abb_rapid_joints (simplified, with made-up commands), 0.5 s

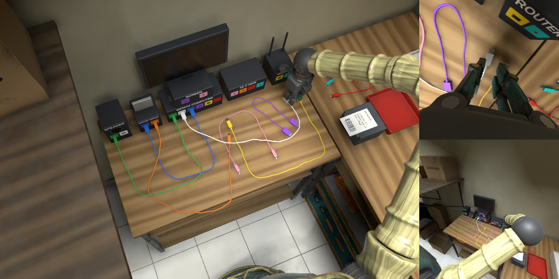R joints 135 38 15 99 -52 -50 10, 751 -406 54, 0 0 -100, 22 -97 0, 25. Torso joints 534. Camera 206 136 1320, 36 -13 -92, -36 -93 -1
MoveAbsJ [135.5,37.5,15.5,98.9,-52.0,-50.3,10.4], v10, fine, tool0;
g_MoveTo 25.1;
Set_torso [534.4];

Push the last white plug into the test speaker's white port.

MoveAbsJ [133.7,36.1,14.4,99.6,-51.8,-47.0,14.6], v60, fine, tool0;
